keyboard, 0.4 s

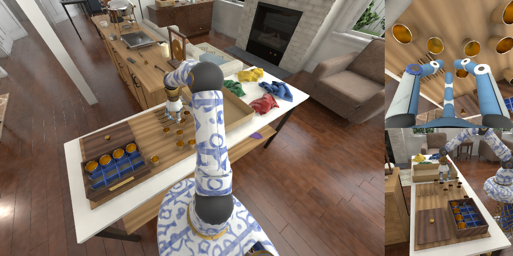R -98 636 600, -1 100 0, -52 0 -86, 24, tips 0 -20 147, 17 10 146, -17 10 146. Base. Camera 756, 0 77 64, 100 0 0

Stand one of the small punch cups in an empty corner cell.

> d16 f31 w13 e3 x1
